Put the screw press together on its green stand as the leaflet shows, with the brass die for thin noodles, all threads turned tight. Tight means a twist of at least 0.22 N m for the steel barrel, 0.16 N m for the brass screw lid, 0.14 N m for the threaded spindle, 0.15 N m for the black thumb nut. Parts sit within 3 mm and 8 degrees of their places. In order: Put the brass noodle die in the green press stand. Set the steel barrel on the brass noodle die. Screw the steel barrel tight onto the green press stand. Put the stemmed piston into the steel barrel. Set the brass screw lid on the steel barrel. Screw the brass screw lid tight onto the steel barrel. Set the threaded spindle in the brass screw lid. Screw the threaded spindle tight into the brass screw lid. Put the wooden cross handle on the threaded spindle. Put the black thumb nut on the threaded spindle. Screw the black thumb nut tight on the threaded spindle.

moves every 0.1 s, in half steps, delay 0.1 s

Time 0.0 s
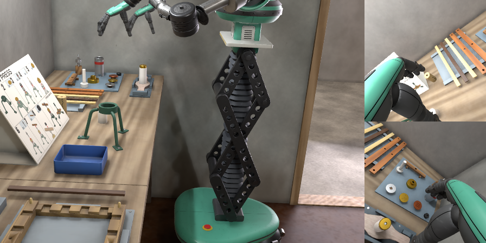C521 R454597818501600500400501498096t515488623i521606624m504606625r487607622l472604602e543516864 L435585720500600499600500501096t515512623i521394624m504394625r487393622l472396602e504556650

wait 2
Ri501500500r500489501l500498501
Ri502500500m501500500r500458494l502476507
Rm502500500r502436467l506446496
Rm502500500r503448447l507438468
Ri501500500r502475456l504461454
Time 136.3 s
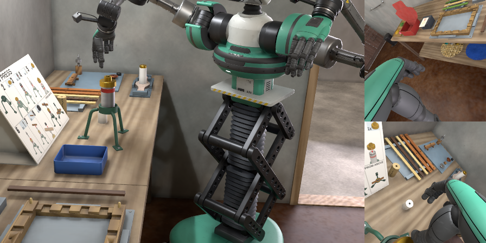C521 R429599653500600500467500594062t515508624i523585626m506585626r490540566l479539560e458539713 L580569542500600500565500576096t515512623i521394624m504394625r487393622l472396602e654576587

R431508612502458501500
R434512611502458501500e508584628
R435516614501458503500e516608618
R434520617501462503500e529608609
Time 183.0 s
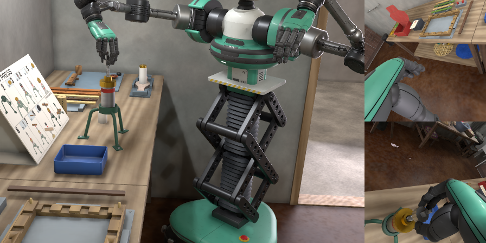C521 R439593638499600501565501424023t514524624i524563625m506560625r490541561l479540555e455560728 L579569578500600500565500576096t515512623i521394624m504394625r487393622l472396602e654575623

R502498501498602499500i499494499r500501497l500501498e487476575
R502498501498600499500l500501498
R504498502498598499500
R504498500500600500500t504513497r499501499l500501499e510456507
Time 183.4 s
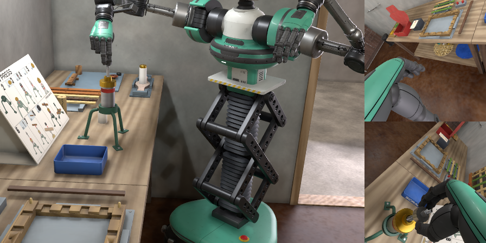C521 R438594638500600501496501400023t513524624i524563625m506561625r490541557l479541552e452555744 L579569579500600500565500576096t515512623i521394624m504394625r487393622l472396602e654575623

R505498498500602500500
R507498499500602500500
R507498499500608500500
R506498496502612501500e532464416
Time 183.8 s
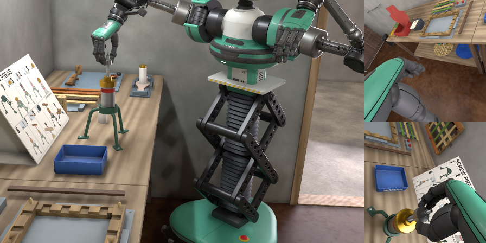C521 R438594639501600500429501429023t513525624i524563625m506561626r490542557l478542551e454547742 L579569579500600500565500576096t515512623i521394624m504394625r487393622l472396602e654575623

R506498496502612501500t506513498m500492497r500501499
R507498494502614501500
R507500494503614499500e552500390
R507500494503610499500e559508395
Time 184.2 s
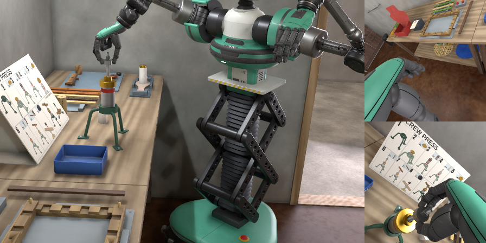C521 R438594639501600499400501495023t513525624i524563625m506562626r490542556l478542551e461543724 L579569579500600500565500576096t515512623i521394624m504394625r487393622l472396602e654575623

R506500492502604501500
R505500493502596501500
R505500493501562498500e549524434
R503500493501524498500t506512497i499492497e529506469
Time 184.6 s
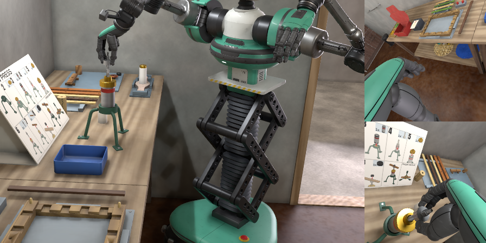C521 R439594639500600499433500574023t514526625i524564626m506563626r490543556l478542551e473547704 L579569579500600500565500576096t515512623i521394624m504394625r487393622l472396602e654575623

R502500495500506500500
hold
Rt505511497m499489495
Rt504509498i498492498m499491496
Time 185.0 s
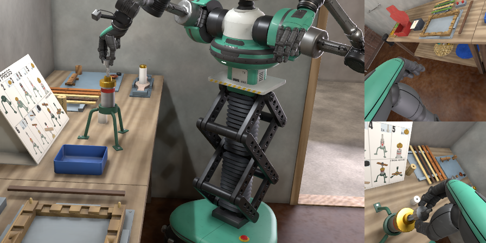C521 R439594639500600500442500581023t515526624i524565625m507563626r490543556l478542551e476548700 L579569579500600500565500576096t515512623i521394624m504394625r487393622l472396602e654575623

R501500492500494500500t502504499i499497499m500496499
R501500492500488500500t500499500i500501500m501501500
R501500494501472498500m501501500
R501500494501456498500t500498500i500501500m500501500
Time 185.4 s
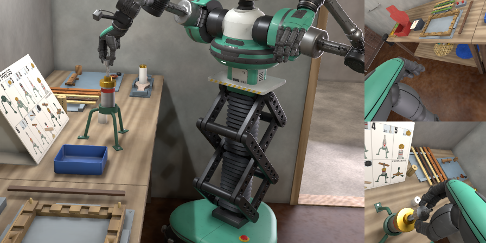C521 R439594639499600500439500579025t516526624i524566626m506564626r490543556l478542551e475547701 L579569579500600500565500576096t515512623i521394624m504394625r487393622l472396602e654575623

R500500496500430500500t500497500i500501500m500501500
R500498496500404500500t500495500i500504500m500503500r500500501e452466586
R501496498500390500500t500498500m500506499r500498503l500500503
R502498501500388500500m500505498r500498506l501498505
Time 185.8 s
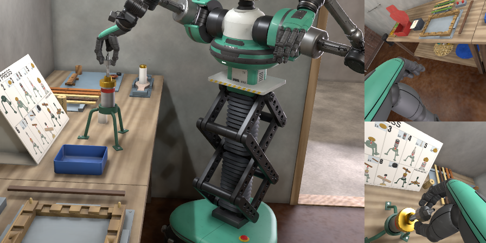C521 R439594638500600500413500549029t515524624i524568626m506568627r490543556l478542551e467542714 L579569578500600500565500576096t515512623i521394624m504394625r487393622l472396602e654575623

R502500501500388500500t500501500m500503499r500499504l500499503e456504596
R500498500500388500500m500499500l501498505
R500498500500388500500r500500502
R497500501500388500500e473534571
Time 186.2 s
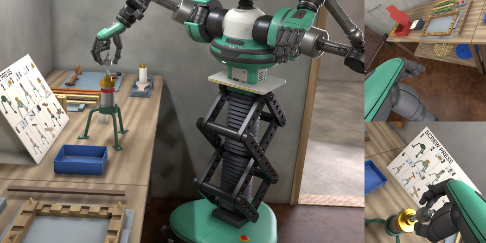C521 R439594638500600500409500458035t515522624i524571626m506572625r490541561l478540556e458542735 L579569579500600500565500576096t515512623i521394624m504394625r487393622l472396602e654575623

R497500501500392500500r500500502l500500502
R498498499498400499500r500500502
R498500499498404499500r500500502
R496500498500404500500r500500502e493552482
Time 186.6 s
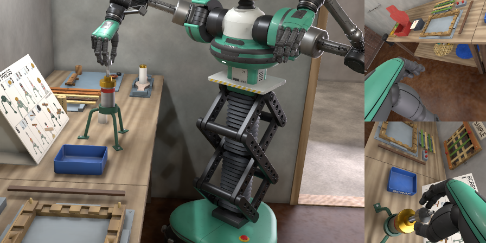C521 R439594638500600501467501406034t515522624i524571626m506571626r490541564l478539559e453550745 L579569579500600500565500576096t515512623i521394624m504394625r487393622l472396602e654575623

R498500499500400500500e496560455
R500504500501394498500r500499501
R500502500501396498500t499501500
R503502499501408498500
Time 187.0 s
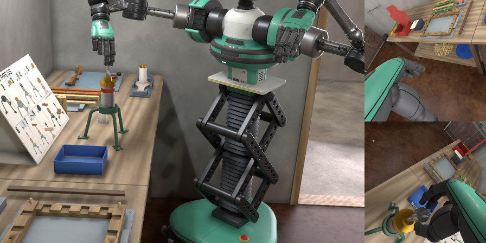C521 R439593638499600500540501408034t515522624i524571626m506571626r490541566l478539560e452561737 L579569579500600500565500576096t515512623i521394624m504394625r487393622l472396602e654575623

R503502499500422500500
R503502499502434501500e553482403
R504500502502460501500 Le498502499
R502496501502486501500
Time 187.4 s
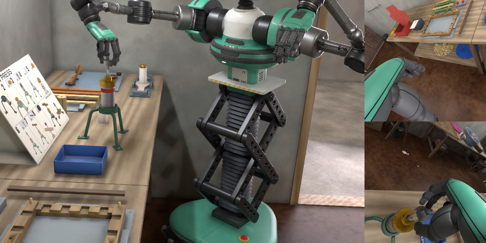C521 R439594638500600500585500447034t515523624i524571626m506571626r490540566l478539560e460560716 L579569578500600500565500576096t515512623i521394624m504394625r487393622l472396602e654575623

R501498503
hold
R499500502500500500500t501501500
hold
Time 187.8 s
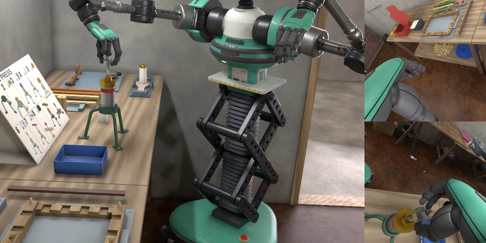C521 R439594638500600500588500453034t514522624i524571626m506571626r490540566l478539560e463559712 L579569579500600500565500576096t515512623i521394624m504394625r487393622l472396602e654575623

Rt501503500i500496500m500497500
Rt500505500i500494500m500494500
Rt500501500i500494500
Ri500494500m500494500
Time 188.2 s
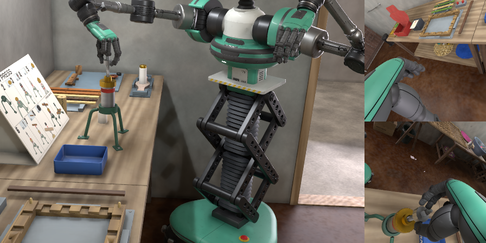C521 R439594638500600500588500453032t515523625i524569626m506569626r490540566l478539560e462559713 L579569578500600500565500576096t515512623i521394624m504394625r487393622l472396602e654575623

Rt500499500i500494500m500494500
Ri499499500m500494500
Rm500494500
Rt501506499i499496499m500498499
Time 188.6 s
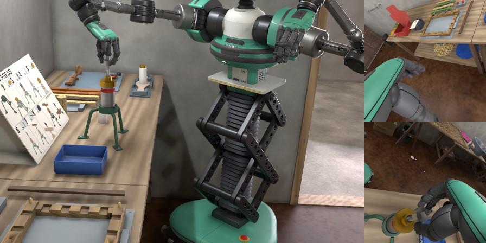C521 R439594638500600500588500453026t515522625i524563626m506562626r490540566l478539560e462559712 L579569578500600500565500576096t515512623i521394624m504394625r487393622l472396602e654575623

Rt501511498i499493498m500497498r500501498l501500498
Rt501513497i500493498r500500497
R500500500500502500500t501511498m500496498l501500497
R500498500500516500500r500500497
R500498500500534500500i499493498m500495498r500500497l501500497
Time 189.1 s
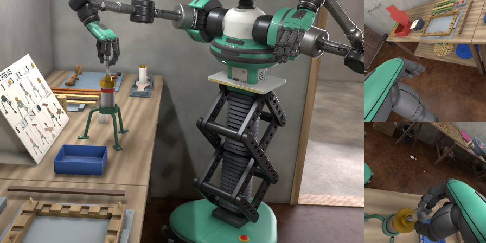C521 R439594638500600500588500452023t515524624i524563626m506561626r490540563l479539558e462559713 L579569578500600500565500576096t515512623i521394624m504394625r487393622l472396602e654575623

R499498502500558500500r500500497
R499498502500580500500
R499498502498596499500t503512497i498493498r500501497l500500498
R499498502498604499500t504514497i498492498m499494497l500500498e479482598
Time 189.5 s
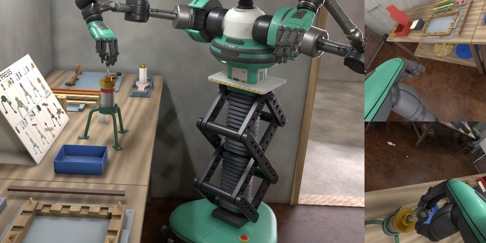C521 R439594638500600501562501421023t513524624i525563626m507561625r490540560l479539555e454561729 L579569578500600500565500576096t515512623i521394624m504394625r487393622l472396602e654575623

R501498503498602499500r500501497l500500498
R504498502498600499500t504514497l500501498
R504498500498600499500i498491497r499501498
R504498500500600500500t505514497e510458502
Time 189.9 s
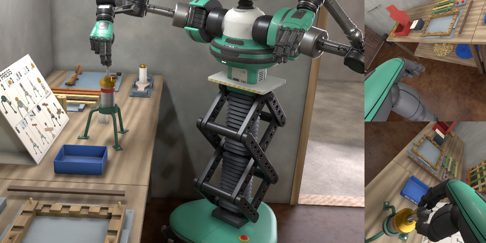C521 R438594638500600501490501400023t513524624i524563626m506561625r491541557l479540552e452556745 L579569578500600500565500576096t515512623i521394624m504394625r487393622l472396602e654575623

R504498500500602500500
R507498499502604501500r500502499l500501499
R508498497502606501500e525462432
R506498496502608501500
